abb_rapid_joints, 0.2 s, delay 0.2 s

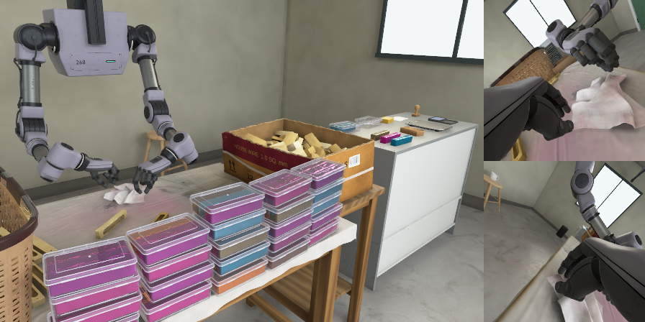R joints 2 9 79 -116 94 77, 355 -95 41, -5 32 -95, -14 94 32, 14, tips 15 32 124, 22 61 126, 5 61 125, -11 40 66, -27 37 59. L joints 24 -5 50 -127 78 79, 497 -23 43, 0 -33 -95, -1 95 -33, 14, tips 15 -32 124, 22 -61 125, 5 -61 125, -11 -40 66, -27 -38 59. Torso joints 432. Base. Camera 1687 -550 589, -73 61 -32, 63 77 2
T_ROB_R: MoveAbsJ [2.4,8.7,79.2,-116.5,93.8,77.2], vmax, fine, tool0;
T_ROB_R: g_MoveTo 14.0;
T_ROB_R: Set_thumb [14.9,32.2,124.3];
T_ROB_R: Set_index [21.7,61.0,125.6];
T_ROB_R: Set_middle [5.0,61.5,124.9];
T_ROB_R: Set_ring [-11.3,40.0,66.4];
T_ROB_R: Set_little [-27.0,37.5,59.4];
T_ROB_L: MoveAbsJ [24.4,-5.0,49.9,-127.0,78.0,79.3], vmax, fine, tool0;
T_ROB_L: g_MoveTo 14.0;
T_ROB_L: Set_thumb [14.8,-32.3,124.2];
T_ROB_L: Set_index [21.7,-61.2,125.1];
T_ROB_L: Set_middle [5.0,-61.3,125.1];
T_ROB_L: Set_ring [-11.3,-40.3,66.0];
T_ROB_L: Set_little [-27.0,-37.6,59.3];
Set_torso [431.8];
Set_base [0.0,0.0,0.0];

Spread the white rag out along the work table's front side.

T_ROB_R: MoveAbsJ [2.8,5.4,73.2,-119.3,91.9,72.0], vmax, fine, tool0;
T_ROB_R: g_MoveTo 14.1;
T_ROB_R: Set_thumb [15.0,32.0,124.4];
T_ROB_R: Set_index [21.3,61.3,125.6];
T_ROB_R: Set_middle [5.0,61.6,125.0];
T_ROB_R: Set_ring [-11.3,40.0,66.6];
T_ROB_R: Set_little [-27.0,37.5,59.5];
T_ROB_L: MoveAbsJ [27.2,-5.8,38.7,-125.0,73.2,72.0], vmax, fine, tool0;
T_ROB_L: g_MoveTo 14.3;
T_ROB_L: Set_thumb [14.7,-32.2,124.7];
T_ROB_L: Set_index [21.5,-61.4,125.1];
T_ROB_L: Set_middle [5.0,-61.5,125.2];
T_ROB_L: Set_ring [-11.3,-40.3,66.5];
T_ROB_L: Set_little [-27.0,-37.6,59.4];
Set_base [0.1,0.0,0.0];
